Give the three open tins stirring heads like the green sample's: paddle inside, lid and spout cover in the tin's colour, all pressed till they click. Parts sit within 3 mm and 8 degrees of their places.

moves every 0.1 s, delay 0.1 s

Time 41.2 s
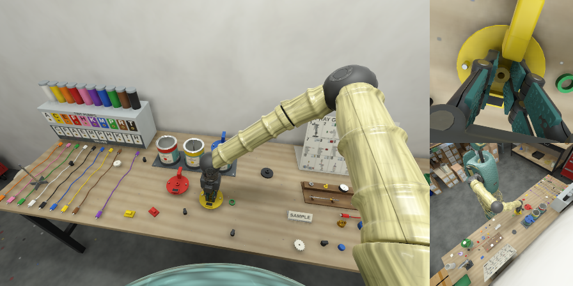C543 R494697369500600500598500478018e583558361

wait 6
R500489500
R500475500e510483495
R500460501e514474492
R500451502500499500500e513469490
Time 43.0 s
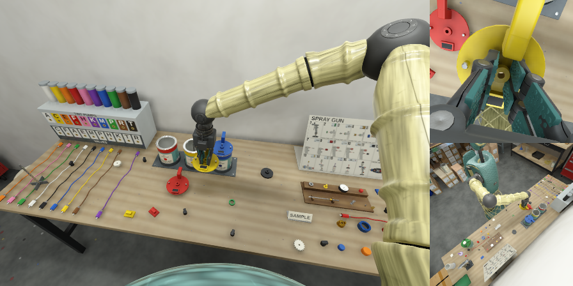C543 R488647386499600500598501481018e590534352

R479491551500499500500e473512511
R479499552501499500500e471518513
R479504553501499500500e468522514
R479509553501499500500e466524513
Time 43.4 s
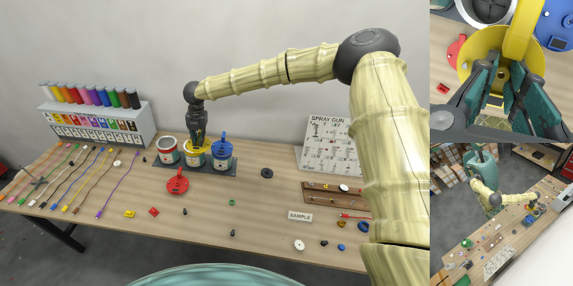C543 R479643408500600499598500483018e579538356

R481515548e466526512
R484521540502499500500e470527510
R489522525e479522507
R495520512e489515504
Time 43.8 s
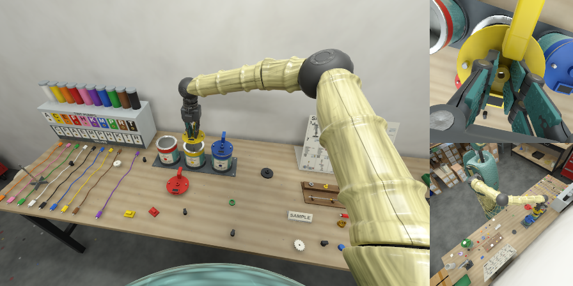C543 R471650427500600499599500484018e565550362

R499512504
hold
hold
hold
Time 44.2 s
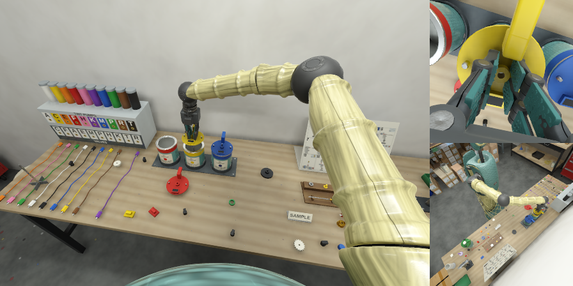C543 R470654429500600500599500484018e562554363

hold
R500502500
R499504499
R499505499
R500505500
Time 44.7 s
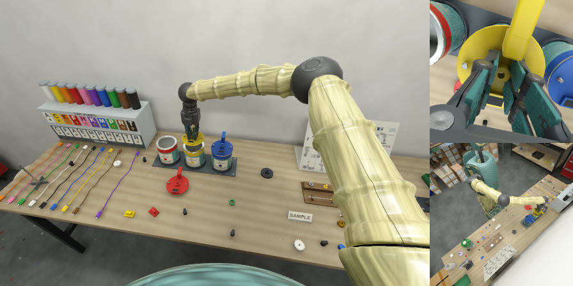C543 R470655429500600500599500484018e561554363

R500505500
R500505499
R500505499
R500505500
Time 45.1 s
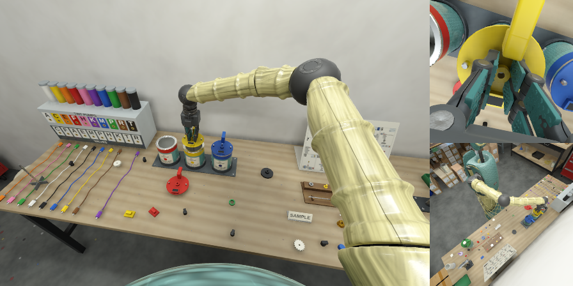C543 R470658429500600500599500484018e561556363

R500505500
R500505500
R500505500
R499505500
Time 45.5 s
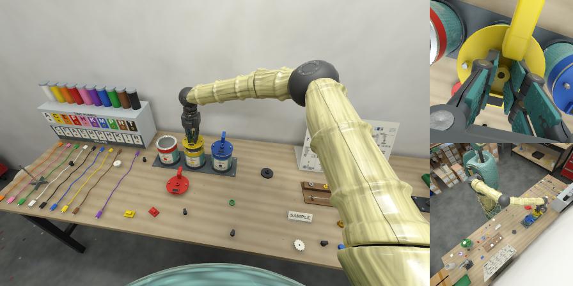C543 R470660429500600500599500484018e560557363

R499505499e500505501
R500505499e501505501
R500505500e500505501
R500505500
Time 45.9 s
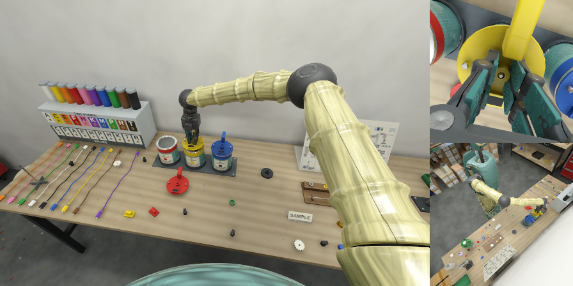C543 R470663429500600500599500484018e560559364

R500506499
R500506500
R500505500
R500505500
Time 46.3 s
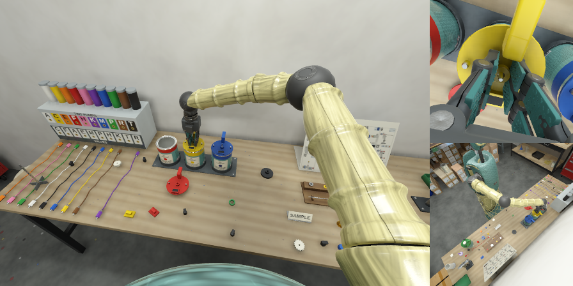C543 R470665429500600500599500484017e560560364

R499506500
R499508501
R500511501
R500513501
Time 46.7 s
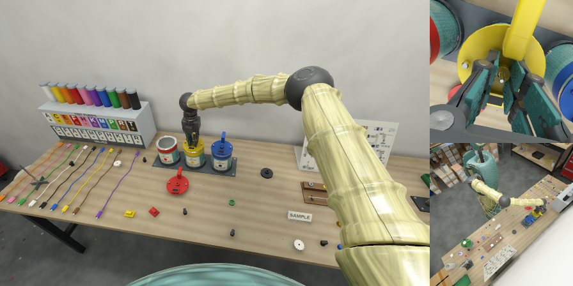C543 R470666429500600500599500484017e559561365

R500515501
R500518501
R500520501
R499501502
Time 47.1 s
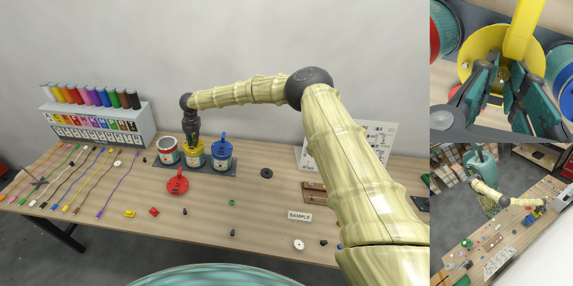C543 R470666430500600500599500484017e559561365

hold
hold
hold
hold
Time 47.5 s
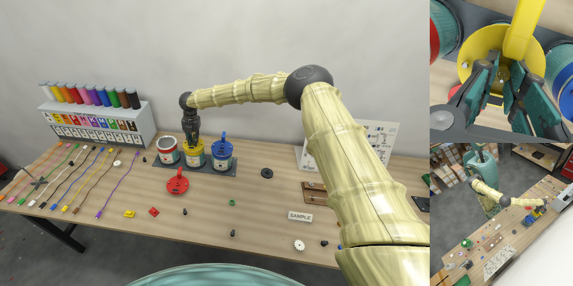C543 R470666429500600499599499484017e559560364

hold
R500500501500500500500
hold
hold
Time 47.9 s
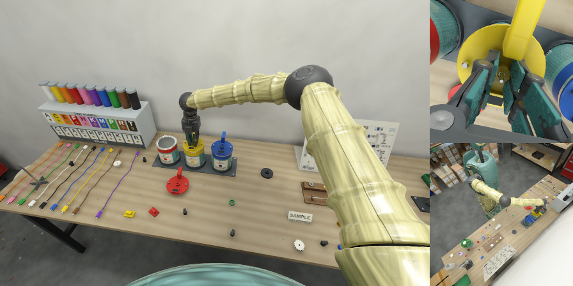C543 R470666429500600499599500484017e559560364

hold
R500500500
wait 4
R500500500500500500513
hold
hold
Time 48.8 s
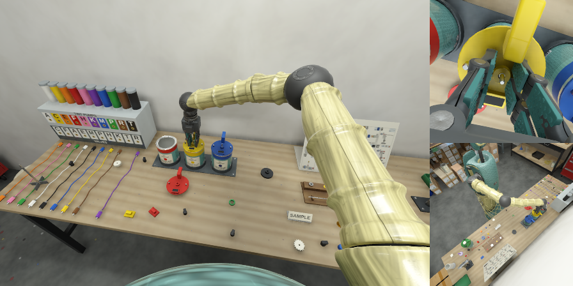C543 R470666429500600499599500484030e559560364

hold
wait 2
R500489500
R499477499501499501514
R494470493501496501500e504482497
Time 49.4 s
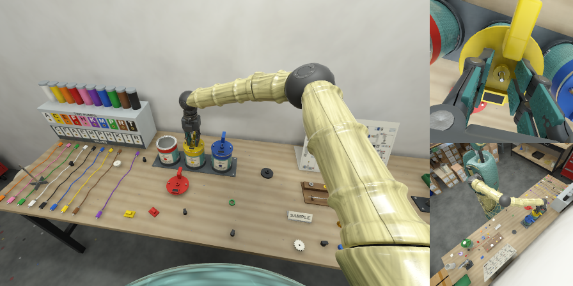C543 R470663429500600500599500484030e559559363

R487469484500492500500e501483497
R475474473500487500500e494483497
R466482462500483500500e488483497
R460488455500480499500e483489498
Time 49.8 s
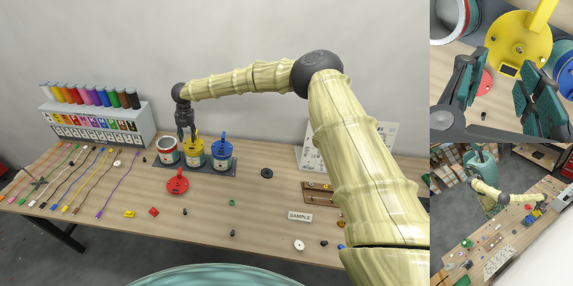C543 R462651420499600501600501499044e559550362

R460491454500479499500e481491498
R460496454499478500500e479496499
R460498454499478501500e477497499
R460500454500477500500e475500499
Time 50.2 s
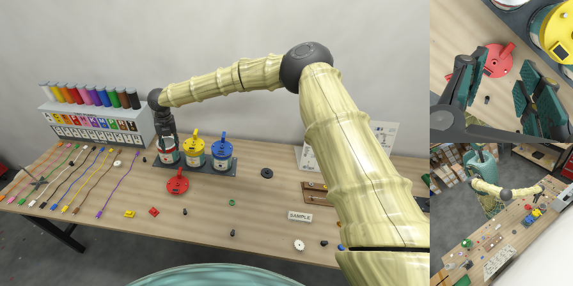C543 R445648400500600500595500531044e551546361

R460500454500476500500e473502499
R459502454499476500500e471503498
R460505454499476500500e468506498
R460510454500476500500e467508497
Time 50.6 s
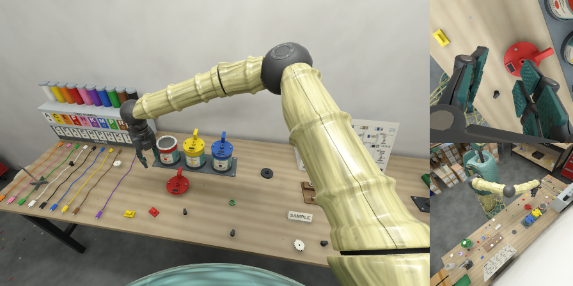C543 R428649381500600500578500562044e540546361

R461516456500476501500e465512497
R463523459500477501500e465518497
R466530461500478500500e465521496
R472540467500479500500e466527496
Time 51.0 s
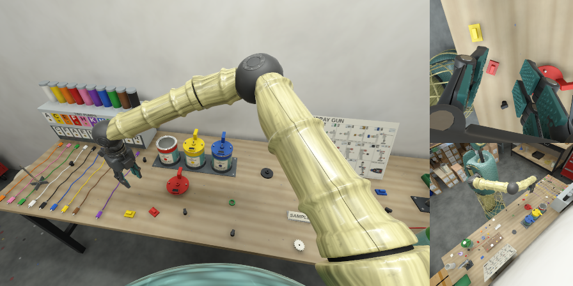C543 R412657362500600500552500586044e524551359

R477547473500480501500e471533497
R484550483500482501500e478536498
R491548490500485501500e483533498
R496539494500489501500e490527499
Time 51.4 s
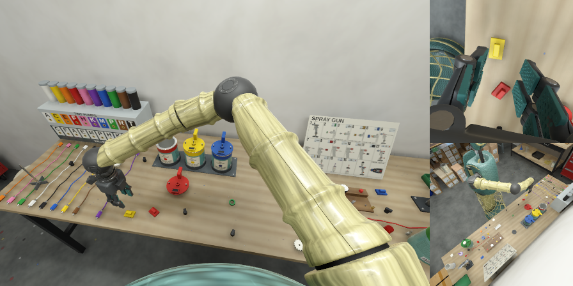C543 R402680351500600500523500597044e510568357

R499527498500493500500
R500513500500496500500
hold
R500499500
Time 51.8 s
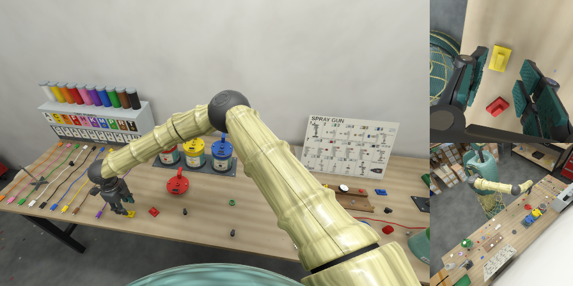C543 R402687351500600500515500599044e508573357

hold
R500501500500500500481
R500509499
R500518498
R499522498e497516499
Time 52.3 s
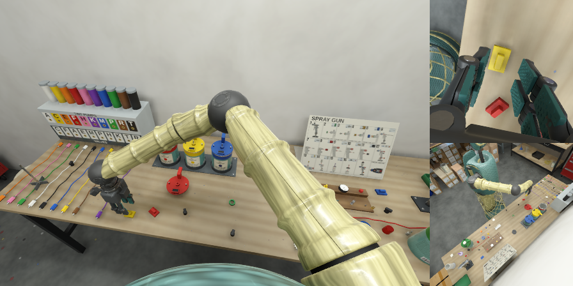C543 R402689351500600500515500599030e508574357

R500522499
R500518500
R500512500
hold
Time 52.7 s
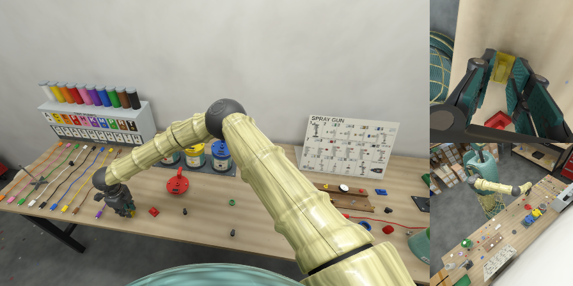C543 R402698350500600500515500599025e506580356

hold
R500500500
R500500500500500500475
hold
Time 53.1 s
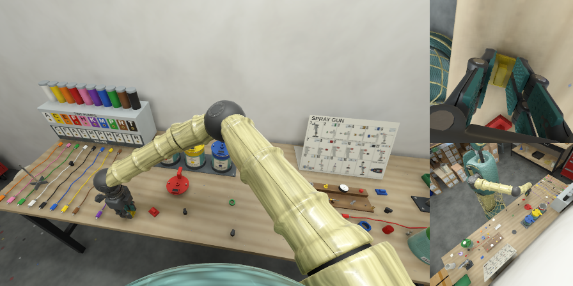C543 R402699350500600500515500599025e505580356

hold
hold
hold
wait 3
R500488500
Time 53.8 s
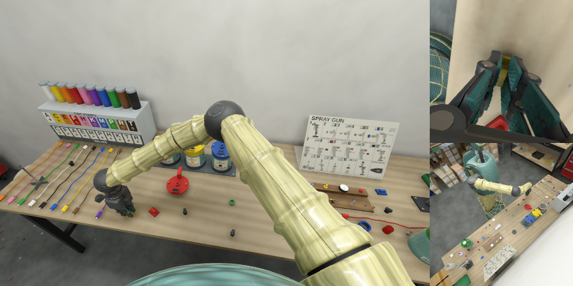C543 R402699350500600500515500599011e505580356

R501474500e508485503
R503458502e512475504
R506450505e515467504
R511445511e522466505
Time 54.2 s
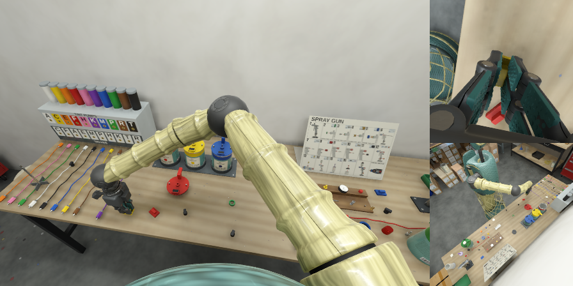C543 R402690351500600500515500599011e508575357

R516445517e526466505
R523451524e533471506
R529457530e536475506
R535466535e540480506
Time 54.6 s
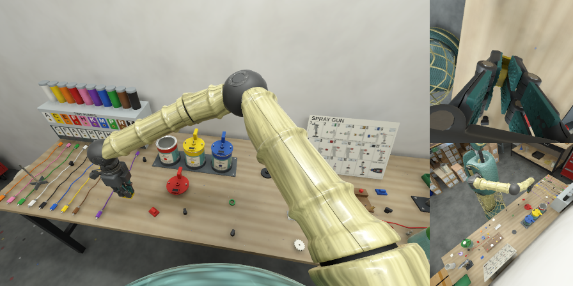C543 R411664359500600500515500599011e524557360

R537475539500501500500e539485505
R540482542e540491505
R541489542e539498505
R542495543e536501504
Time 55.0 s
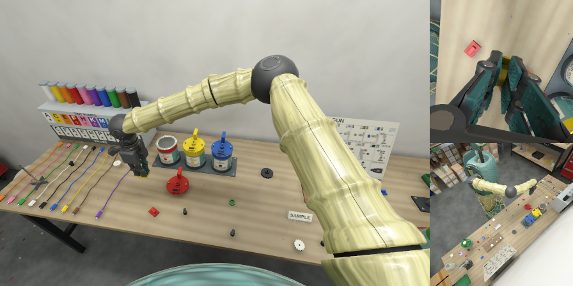C543 R425654374499600500516500599011e537553362

R542499543e534503503
R542500543e532504502
R542501543e531504501
R542502543e529504500
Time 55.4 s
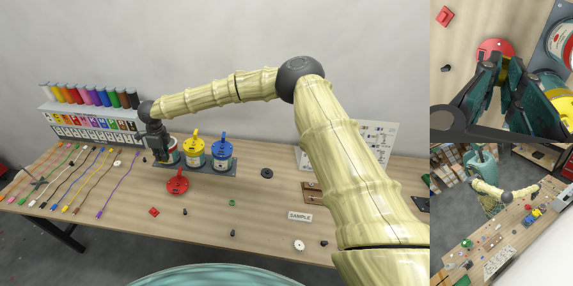C543 R445653395499600500516500599011e556555363

R541503542e527507500
R538505540e523509500
R534507536e518509500
R526509527e512508500
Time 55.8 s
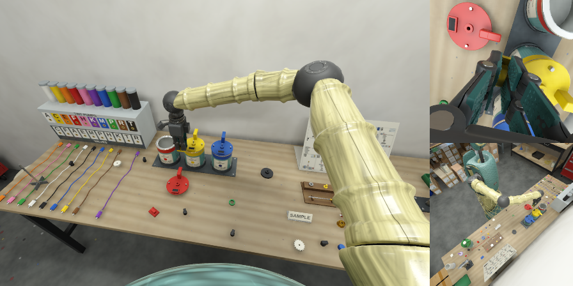C543 R460654411499600500516500599011e564557363

R515509516e507507500
R507506507
hold
hold
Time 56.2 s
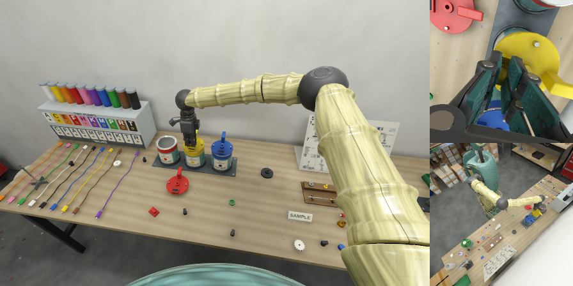C543 R469658419499600500516500599011e568560363

hold
hold
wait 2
R499500498500499500500
R499502498
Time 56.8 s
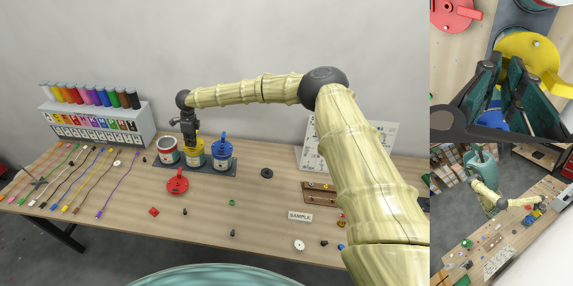C543 R469658419500600500516500599011e568560363

R499504499
R499505500
R500506500
R500506499
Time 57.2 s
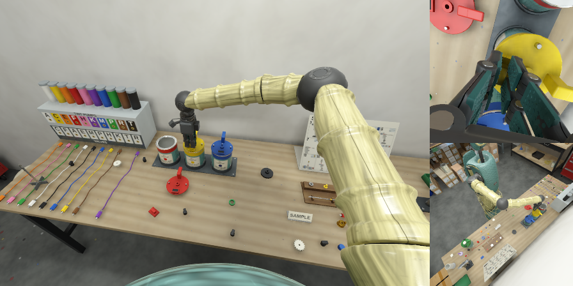C543 R468659419500600500515500599011e567561363

R500506499
R500505500
R500505500
R500506500
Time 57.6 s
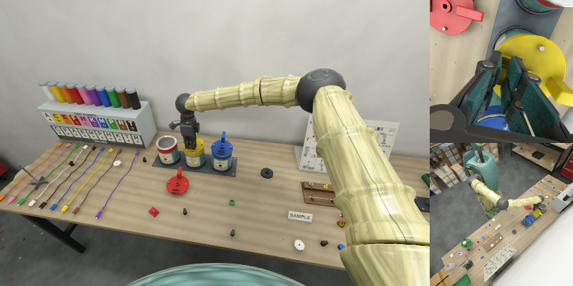C543 R468662419500600500515500599011e567562364

R500508500
R500511500
R500512500e502510501
R500515500
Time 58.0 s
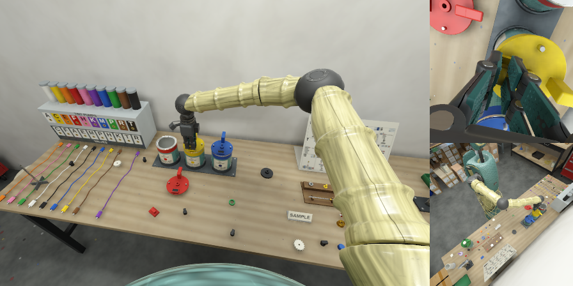C543 R468662419500600500515500599011e566563365

R501517500
R501519500
R500522500
R500502502500500500500
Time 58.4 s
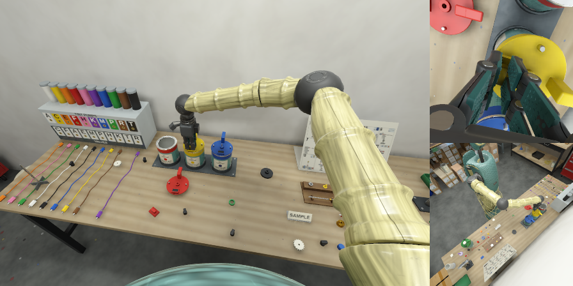C543 R468663420500600501515499599011e566563365

R500502501
hold
hold
hold
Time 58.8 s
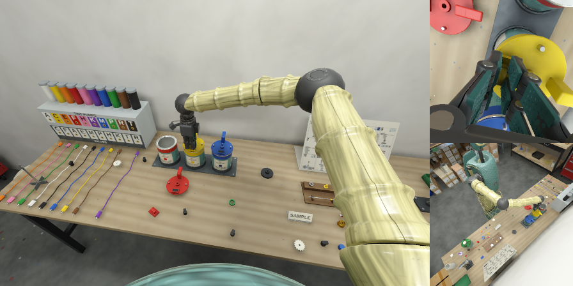C543 R468662419500600501515499599011e566562364

hold
R500500500
hold
hold
hold
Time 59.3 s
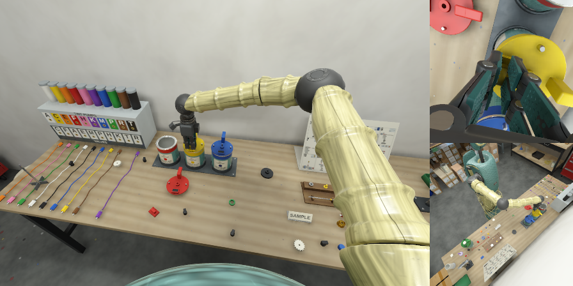C543 R468662419500600501515499599011e567562364

hold
R500500500500500500510
hold
hold
R499500500
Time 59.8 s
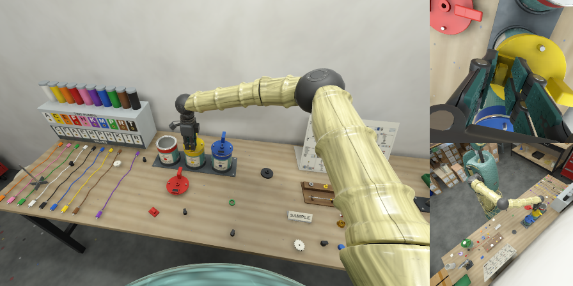C543 R468662419500600501515499599021e567562364

hold
hold
hold
R501489499499500500500
R504479499499500500523
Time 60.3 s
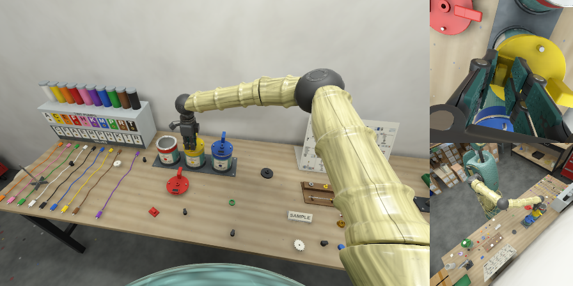C543 R468661419500600500515500599021e567561363

R516474502500502500500e517486496
R530476505500504500500e528487494
R545481507500506500500e539488491
R554487508500506500500e543489489
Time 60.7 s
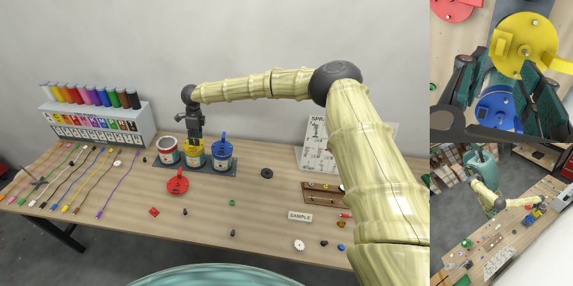C543 R480651420500600500521500598044e578555361

R558492509499507500500e544493488
R556495508499508500500e541496488
R550498508500507500500e536497488
R544499507500506500500e530498489
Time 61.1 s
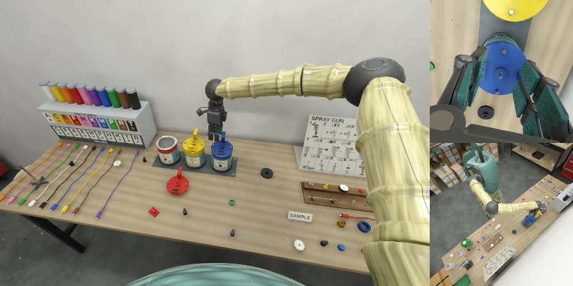C543 R502649424499600500530500595044e592553357

R546501507500506499500e529501489
R551501508500507499500e532502487
R555502508500507500500e533500485
R557503508500507500500e532502485
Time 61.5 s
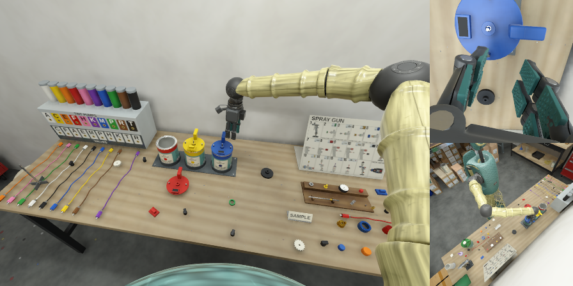C543 R523649427500600500539500592044e606553352

R554505508500507499500e530505485
R548507507499506499500
R534509505499504500500
R521509504500502500500
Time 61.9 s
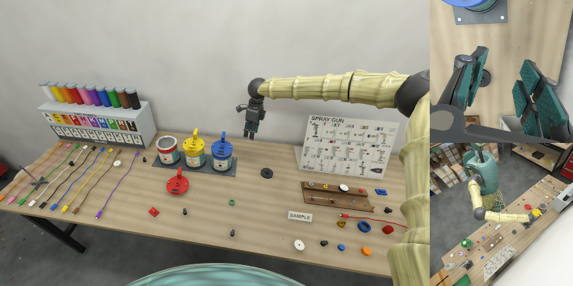C543 R545651430500600499548501588044e619554345

R509506501
R502502500
hold
hold
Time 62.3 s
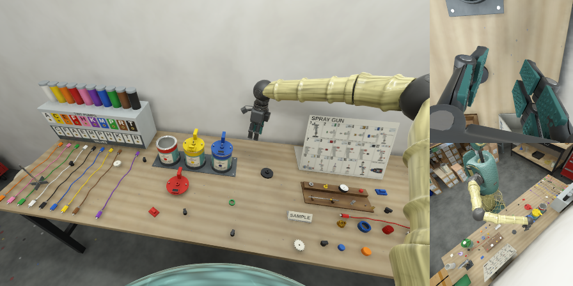C543 R549653431499600499548501587044e621555344

B500500499
B500500491
B501500476
R502499499 B501500460
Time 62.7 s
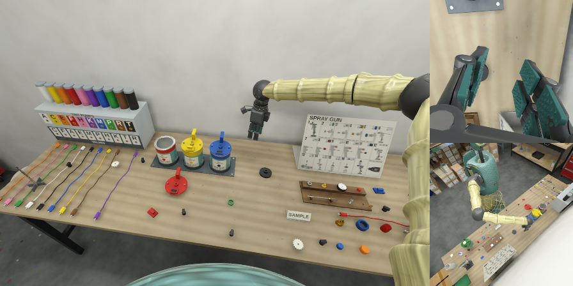C543 R549654431500600499548501587044e620555345

B501500447
R503500498 B501500438
R501500499500501500500 B501500433
B501500433
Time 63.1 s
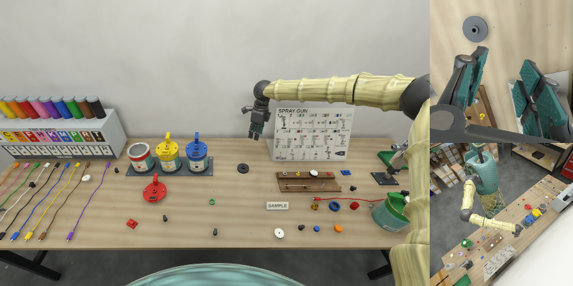C543 R550654431500600499549501587044e618555347

B501500438
B501500448
B500500461
R497500500 B500500477
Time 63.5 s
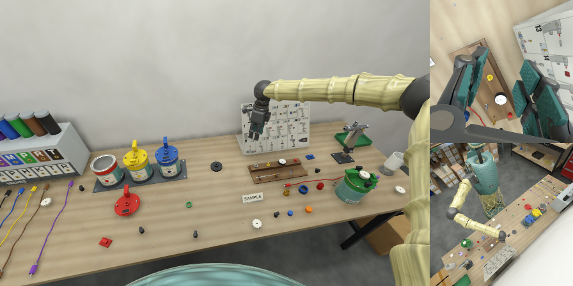C543 R549654431500600499549501587044e619555346

R496499500
R496499501
hold
hold
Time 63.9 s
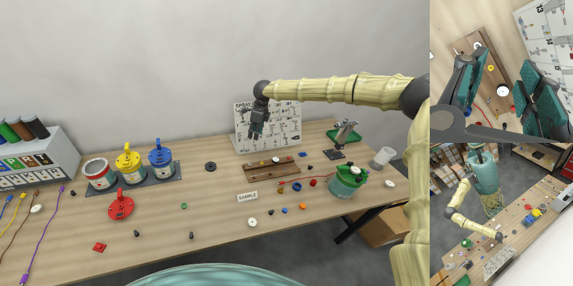C543 R549653431500600499549501587044e622555344

hold
R510500506500497500500
R522500512501494500500
R536500518501490500500e511506494
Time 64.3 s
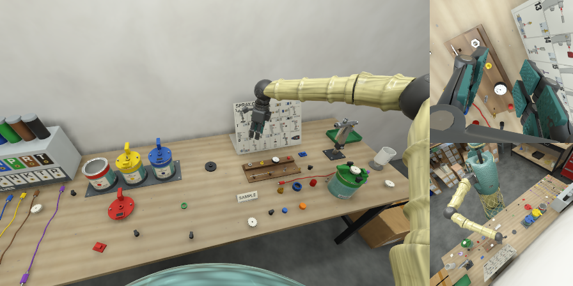C543 R552653433500600500547500589044e622555344

R546500522500487500500e512511494
R552500523500484500500e512513495
R555500523500482500500e513510492
R556499519501481500500e513510493
